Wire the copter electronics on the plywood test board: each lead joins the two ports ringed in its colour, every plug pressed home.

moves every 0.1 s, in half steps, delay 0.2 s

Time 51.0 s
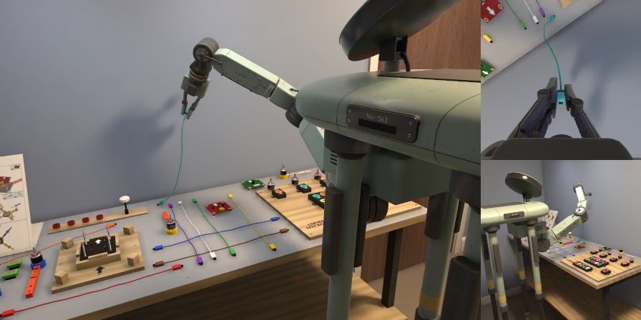C518 R450540545458579544410458488013e548543504

R523446460553430466500e526494500
R531474453552428457500e537494502
R534492451549428453500
R532494447549428453500
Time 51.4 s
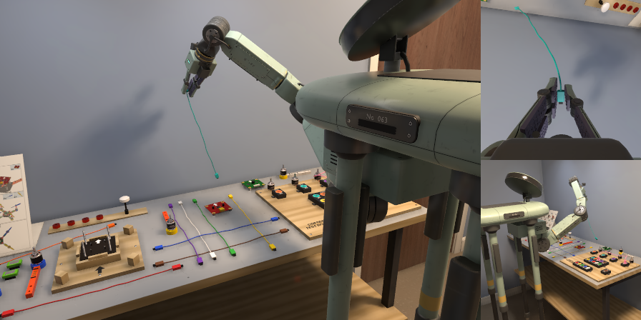C518 R454526537451571550425494435013e553541504

R533496445548428452500
R535496446548428452500
R535494446548428452500
R535494446551428452500e530496498
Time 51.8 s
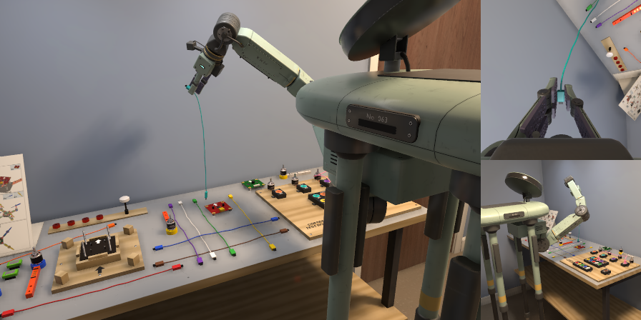C518 R461525526449570550471540413013e562539504

R533494445552430453500e525498498
R534498444549430453500e525500498
R539504437541438460500
R548514426531450468500
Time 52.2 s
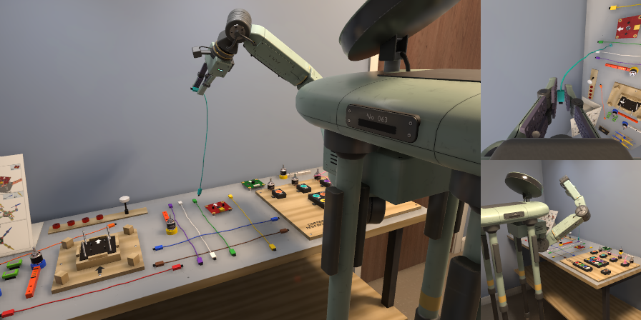C518 R469524515447569549530569434013e568538503

R558532411513470480500e545502496
R569548402499484487500
R579560420493496488500
R585568450492500487500
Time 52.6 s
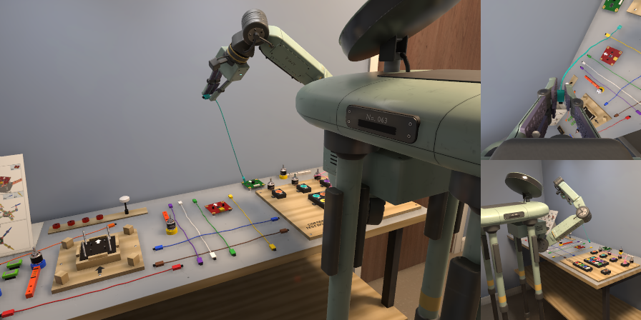C518 R480529497447572545556570455013e577539503

R593576501495506482500e583530494
R601582539501508477500e604528480
R604584561503508473500e616526466
R605588566504506472500e618528455
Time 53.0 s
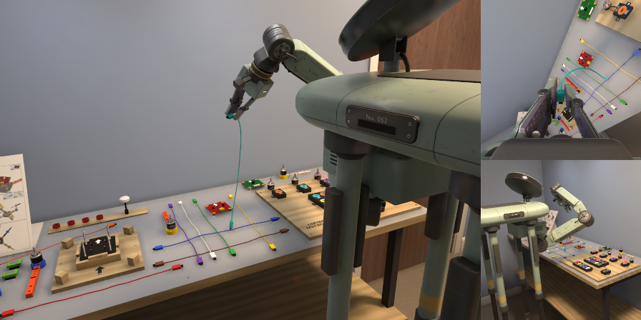C518 R499544495456578546563563453013e594545501

R601590566507498471500e608534451
R599596564509490468500e605534442
R595600562509484465500e592544447
R595602559510480463500e585540439
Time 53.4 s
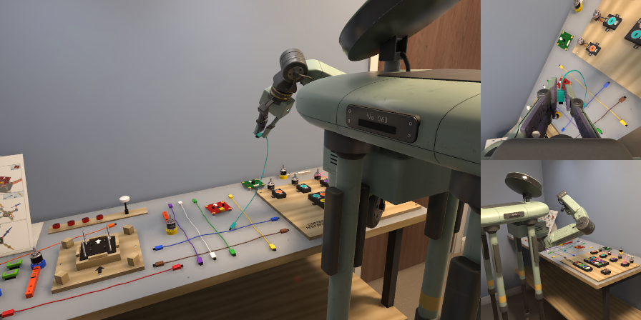C518 R520563508472582549575551457013e617553492

R592600557510476463500e573546443
R595600559510472463500e565560447
R592592557510464466500
R594588557513452465500
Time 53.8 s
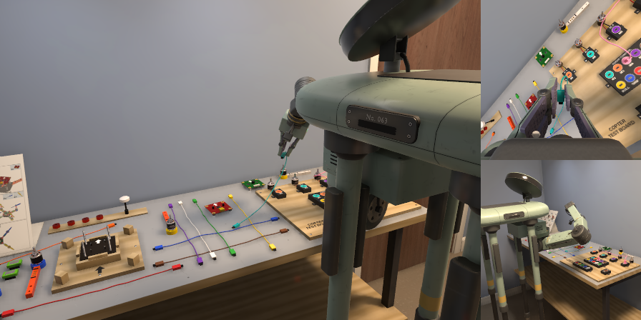C518 R539584520485584552591532474013e633563480

R593574551516440468500
R589564546520432470500
R571564537521440475500
R551566528518454483500
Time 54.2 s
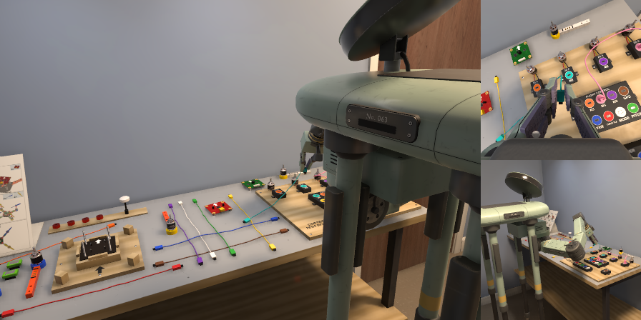C518 R559601531483582554598510516013e646585464

R528558516511474490500
R510540507505490496500
R500520500
hold
